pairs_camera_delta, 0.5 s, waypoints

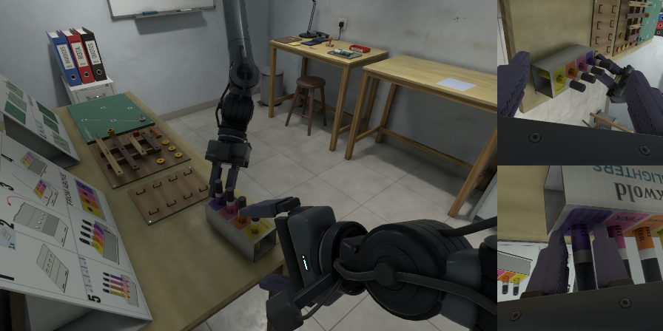R -66 67 679, -19 98 -10, 96 16 -24, 28. L 18 113 404, -57 15 81, -27 -96 -1, 94. Base. Camera 1332, -1 -81 -58

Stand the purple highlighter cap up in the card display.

R: position x=+3 y=-15 z=+5 rotation rx=+0.1 ry=+0.0 rz=+0.0 | L: position x=+0 y=+0 z=+0 | base forward=+0 left=+0 turn_left=+0.0
